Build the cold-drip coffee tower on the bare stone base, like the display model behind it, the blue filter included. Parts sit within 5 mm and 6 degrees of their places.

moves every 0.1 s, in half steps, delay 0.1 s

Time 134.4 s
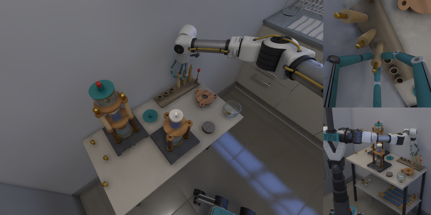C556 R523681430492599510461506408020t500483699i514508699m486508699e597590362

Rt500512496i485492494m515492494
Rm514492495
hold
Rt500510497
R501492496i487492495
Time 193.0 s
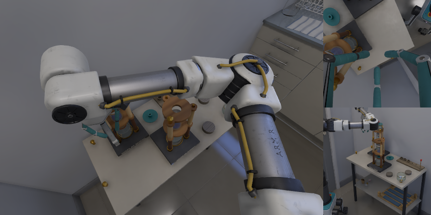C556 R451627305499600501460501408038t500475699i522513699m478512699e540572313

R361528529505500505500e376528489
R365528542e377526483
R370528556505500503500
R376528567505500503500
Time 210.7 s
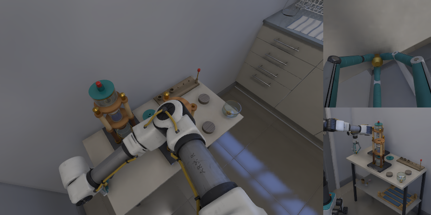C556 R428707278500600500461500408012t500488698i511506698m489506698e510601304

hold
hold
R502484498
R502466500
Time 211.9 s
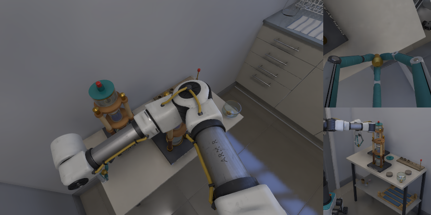C556 R438676289500600500461500408012t500488698i511506698m489507698e526585311

R583404589
R585406591
R585406589
R587406588
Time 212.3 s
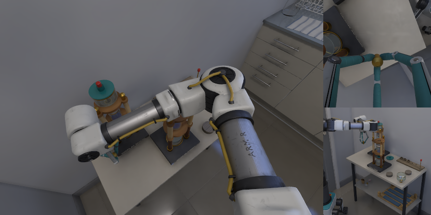C556 R451662303500600500461500408012t500488698i511506698m489507698e542577313

R590406584498500500500t500513496i480490492m518490493
R593406579
R598404572
R603404565
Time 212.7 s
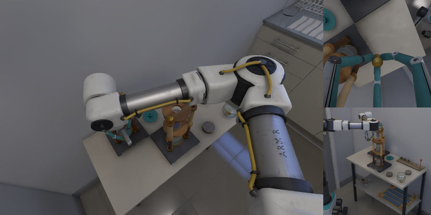C556 R465648317499600499461498408012t500488698i511507698m489507698e558569311

R606404558e595472475
R611404553e590482472
R614404547e588486468
R617406540e585484465
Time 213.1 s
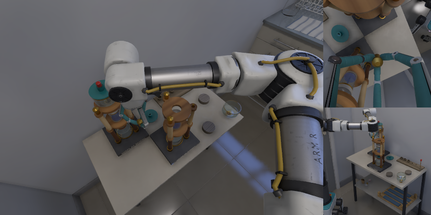C556 R482633326499600499461498408012t500488698i511507698m489507698e573565307

R618406536e586482460
R621406529e580488459
R621406527e576490458
R623408527e577474452
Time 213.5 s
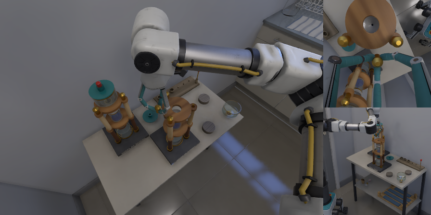C556 R501619331499600499461498408012t500488698i511507698m489507698e586563300

R625412527e575444444
R624420525e572420436
R614446523e563432440
R597482519
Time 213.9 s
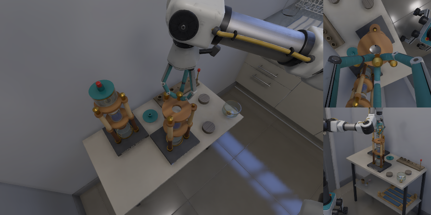C556 R520607336499600499461498408012t500488698i511507698m489507698e598554291

R571532514
R548570510
R527578505
R512566500
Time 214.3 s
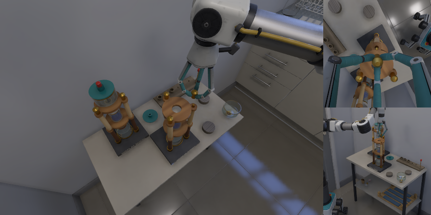C556 R530614338499600498461498408012t500488698i511507698m489507698e605552285

R504540499500500500500
hold
hold
hold
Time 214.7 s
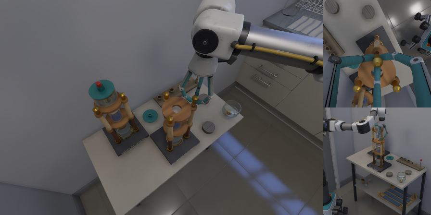C556 R530619338499600498461498408012t500488698i511507698m489507698e605552284

hold
Rt500512496i480489491m519490492
hold
R497496496
R495496497
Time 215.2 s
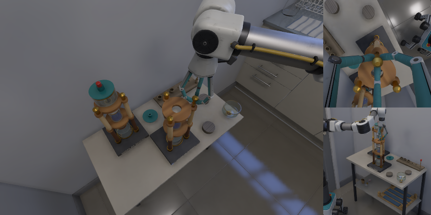C556 R530620338499600498461498408012t500488698i511507698m489507698e605552284

hold
hold
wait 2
R500500498
R500504498498500500500
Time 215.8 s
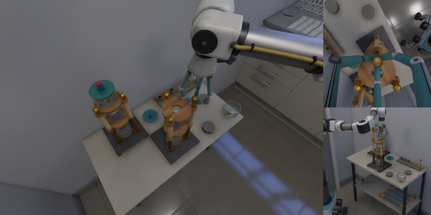C556 R530619338499600498461498408012t500488698i511507698m489507698e605552284

R500510498
R500512498496500501500
R500512498
R500512498
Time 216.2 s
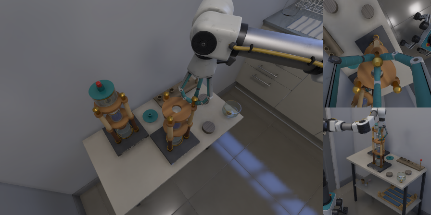C556 R530621338499600497461497408012t500488698i511507698m489507698e605552284

R500512498
R500512498
R502512498
R499512496
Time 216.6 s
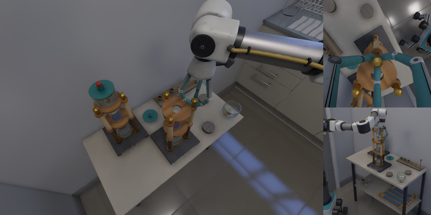C556 R530624338499600496461496408012t500488698i511507698m489507698e605552284

R499512496
R499510496
R500510498
R500508498
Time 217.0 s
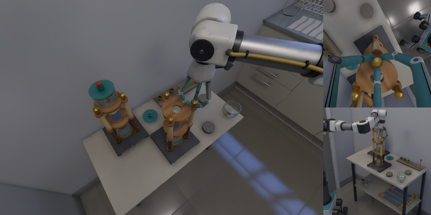C556 R530626338499600496461496408012t500488698i511507698m489507698e605552284

hold
Ri479490490
hold
hold
Rt500508498i487493495m513493495
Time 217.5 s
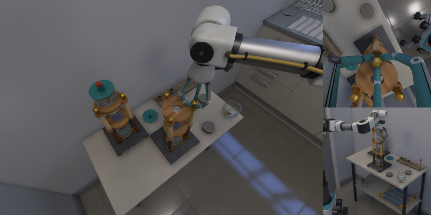C556 R530627338499600497461496408013t500488698i511507698m489507698e605552284

Rt500502499i497498499m503498499
Rt500499500i501500500m499500500
Rt500499500i501501500m499501500
R499498496t500498500i501501500m498501500
R499494496t500497500i501501500m498501500
R499480496t500492500i506503500m494503500
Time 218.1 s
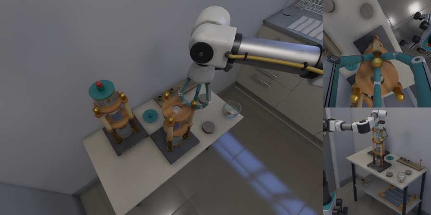C556 R530627338499600496461496408018t500485698i513508698m486508698e605552284

R500464498t500490501i509505501m492504501
R500438498t500492501i508504501m493504501e493502507
R502418500t500497501i504502501m497502501e493502507
R509404505t500494500i506503500m494503500
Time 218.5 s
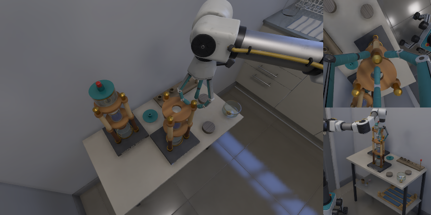C556 R530619338499600497461496408037t500475699i521513699m479513699e605552284

R522406508t500489500i510505500m490505500e494476499
R540438519500500498500t500484500i514508500m486508500e500466490
R558478530502500498500t500483500i515509500m485509500e509470482
R574530542t500483500i515509500m485509500
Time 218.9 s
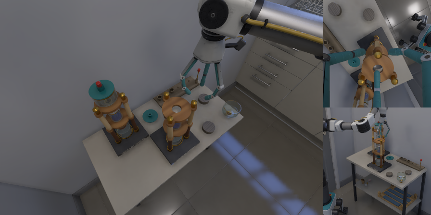C556 R535609341499600497461497408069t500459699i535520699m465520700e605548283

R584570548t500483500i515509500m484509500
R592596551t500486500i512507500m488507500
R592608551502500500500t500492500
R594610550
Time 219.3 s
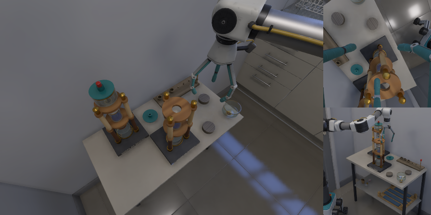C556 R549621349499600497461497408106t500440699i551530699m449530700e609549279

R592612551
R592612551504500499500i501500500
R592612551e498536513
R592612551e493538517
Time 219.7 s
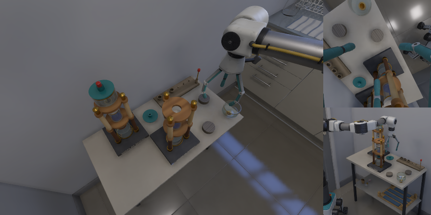C556 R563639357499600497461497408107t500440699i552530699m448530700e610552279

R592612551e488544522
R592612551e481546530
R592612551504500497500
R592610551
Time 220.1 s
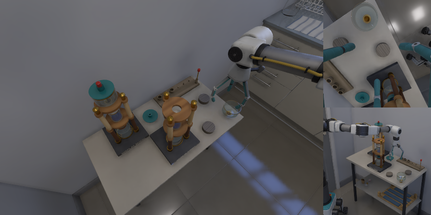C556 R578657365499600498461498408107t500440699i552530699m448530700e609559282

R590610549
R586608548
R579602543
R557584533
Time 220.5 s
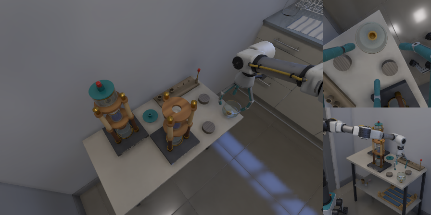C556 R592675373499600498461498408107t500440699i552530699m448530700e604567288

R534562518
R514534508504500499500
hold
R499502496
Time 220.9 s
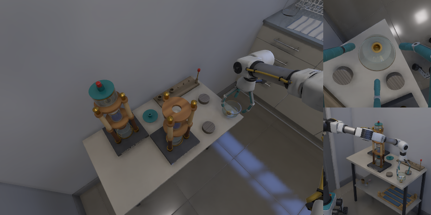C556 R597683376500600499461499408107t500440699i552530699m448530700e601571290

hold
hold
R499506494
R499516494
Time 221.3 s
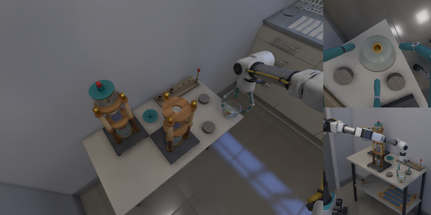C556 R597684376500600500461500408107t500440699i552530699m448530700e601571290

R499532494
R499542496t500503500i497499500m502499500
R499542496t500505500i495498500m504497500
R499534496t500505500
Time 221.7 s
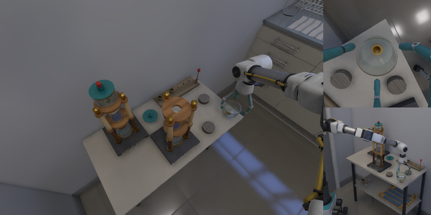C556 R597690376500600500461500408103t500442699i550529699m450529700e599574292

R499520494t500505500i496497500m504497500
R497508494500500498500t500505500i496497500m504498500
Rt500505500i496497500m504498500
Rt500505500i496498500m504498500
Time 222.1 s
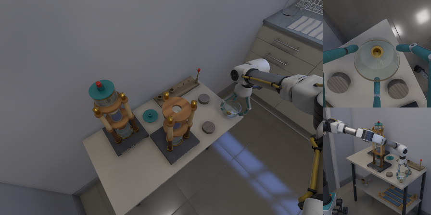C556 R597693376500600500461500408091t500448699i545526699m454526700e598575293

Rt500501500i496498500m504498500
Rt500504500i494497500m506497500
Rt500512499i485491499m515491499
Rt500519497i476486496m523486496
Rt500520497i476486496m524486496
Ri476486496
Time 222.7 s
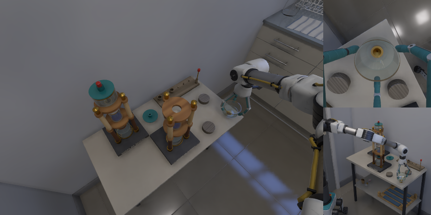C556 R597693376501600500461500408087t500451699i543525700m456526700e597575293

Rt500518498
Rm524485496
hold
R497498492
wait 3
R499484494
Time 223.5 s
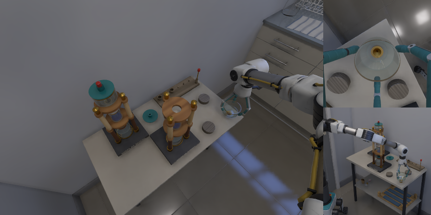C556 R597693376501600500461500408087t500451699i543525699m456525700e598575293

R495468495
R479440496
R459418497
R431400502
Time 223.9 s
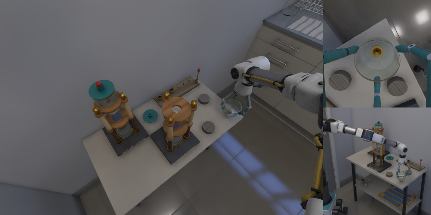C556 R595686376500600500461500408087t500451699i543525700m456526700e600572291

R412394506
R396394508
R390394509
R386396510e471490521
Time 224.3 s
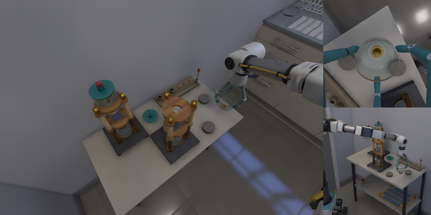C556 R581671378501600500461500408087t500451699i543525700m456525700e600565291

R388396508
R387396506
R391394503
R391392495
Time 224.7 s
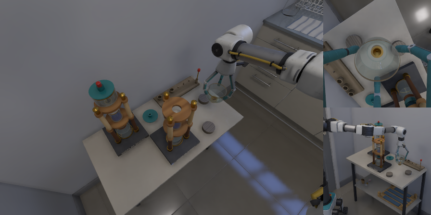C556 R563655379501600500461500408087t500451699i543525700m456525700e596563294

R394390486
R398388475
R404388464
R408386453
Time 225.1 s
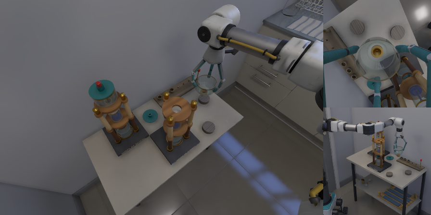C556 R547638377501600500461500408087t500451699i543525700m456525700e593561296

R415388442e485500509
R423388430e487500508
R427390421e491502506
R434392414e492488503
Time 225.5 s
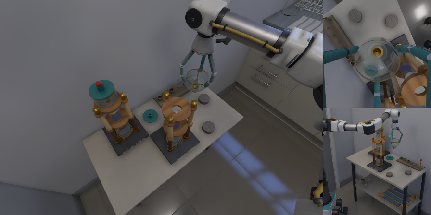C556 R534622368501600500461500408087t500451699i543525700m456525700e592560296

R439394407e497464496
R442396405e500442490
R444396402e498422486
R444402400e495412483
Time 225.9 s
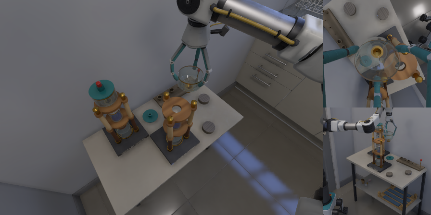C556 R525606354501600500460501408087t500451699i543525700m456525700e593553295

R442414401e492408479
R447446410e492416477
R453484421e495444483
R466532443
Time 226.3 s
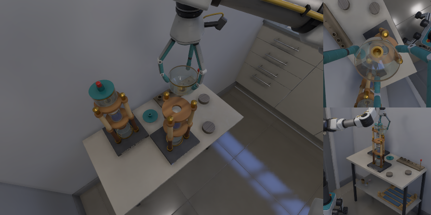C556 R516596340501600500461501408087t500451699i543525700m456525700e592539291

R479566461
R490574479
R496562489
R499536494
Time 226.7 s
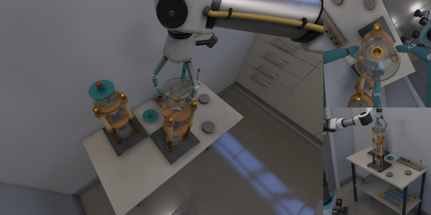C556 R513606336501600500461500408087t500451699i543525700m456525700e593539290

hold
hold
hold
hold
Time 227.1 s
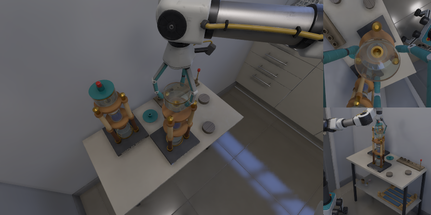C556 R513609336501600500461500408087t500451699i543525700m456525700e593539290

hold
hold
R502494498
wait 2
R504498497
R504502499
R506508499498500502500
R504510499
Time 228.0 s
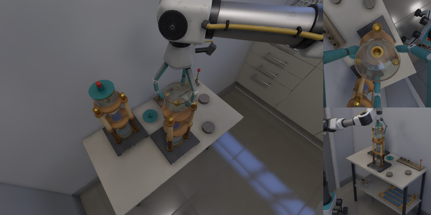C556 R514609336500600499461500408087t500451699i543525700m456525700e594539290

R504510499
R502510498
R502510498
R501510496
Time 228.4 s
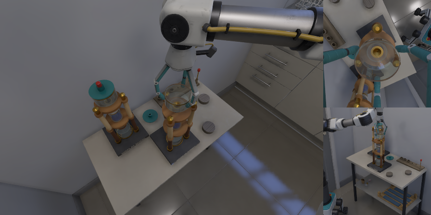C556 R514612336500600499461499408087t500451699i543525700m456525700e594539290

R501510496
R499510496
R500510498
R500510498
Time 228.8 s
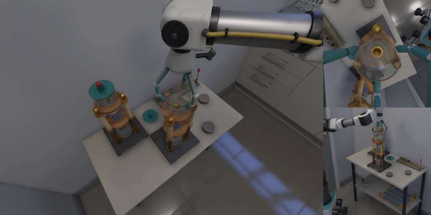C556 R514614336500600499461499408087t500451699i543525700m456525700e594540290

R500510498
R501510496
R501510496
hold
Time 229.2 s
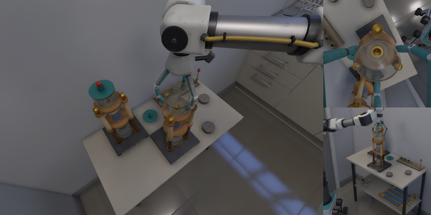C556 R514616336500600499461499408087t500451699i543525700m456525700e594540290

R500502498
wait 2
Rt500510499i486491498m515491498
Rt500502500i498498500m502498500
Rt500499500i501500500m499500500
Rt500499500i501501500m499501500
R500496498t500498500i501501500m499501500
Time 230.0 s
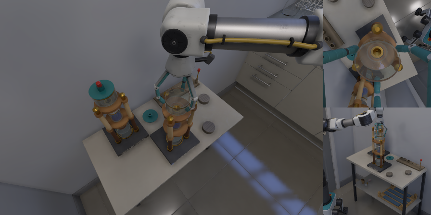C556 R514617336500600499461499408091t500449699i545526699m454527700e594540290

R500494498t500498500i502501500m498501500
R500482498t500492500i506503500m494503500
R499468496t500490500i508504500m492504500
R501442496m494503500
R501422496t500497501
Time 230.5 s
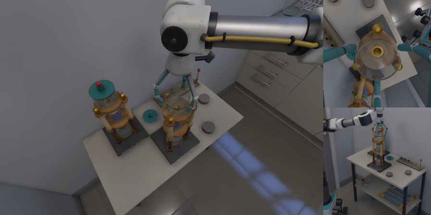C556 R514614336499600499461499408107t500440699i552530700m448530700e594539290

R501422496
R499436496
R500460498
R500478498
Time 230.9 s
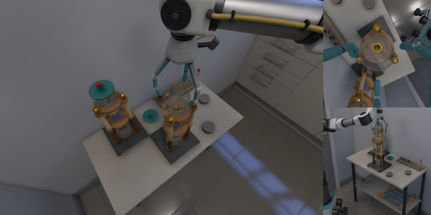C556 R514603336499600499461499408110t500439700i553531700m447531700e594538289

hold
hold
hold
hold
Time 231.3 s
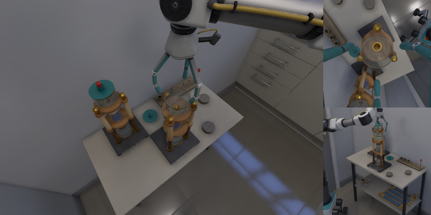C556 R514602336500600499461499408110t500439700i553531700m447531700e593538290

B499498499
B497492498
B493481495
B489470492
B485461490
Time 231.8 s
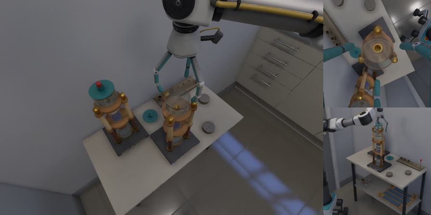C556 R518601339500600499460499408110t500439700i553531700m447531700e599539294

B482453488
B479447486
B477443485
B476441484
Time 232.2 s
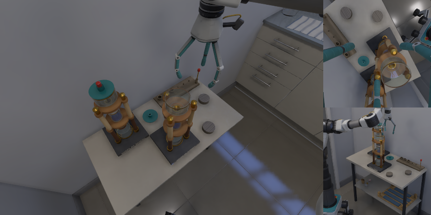C556 R538602358500600499456499410110t500439700i553531700m447531700e618539310

B476441484
B477442484
B478444484
B479448485
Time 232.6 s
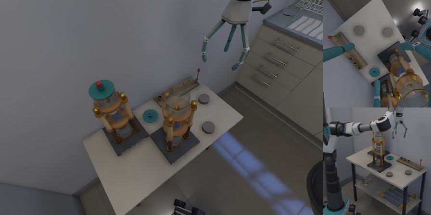C556 R563602378499600499452498412110t500439700i553531700m447531700e640539326

B482454488
B485462490
B489471492
B492481494
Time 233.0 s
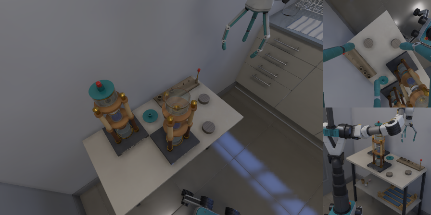C556 R582602393499600499449498414110t500439700i553531700m447531700e656538336

B497491497
hold
hold
hold
